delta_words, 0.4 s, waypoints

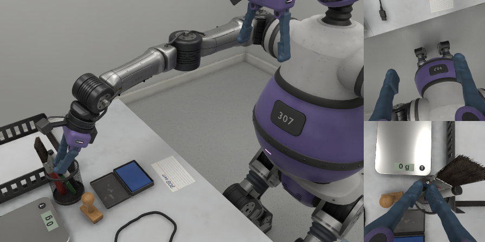R -292 571 587, -47 86 -22, -42 0 91, 7. L 174 293 665, 0 100 0, -59 0 80, 100. Camera 697, 0 60 80, 100 -1 0

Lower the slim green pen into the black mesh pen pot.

R down 4 tipaway 0 close 6 L right 0 tipaway 0
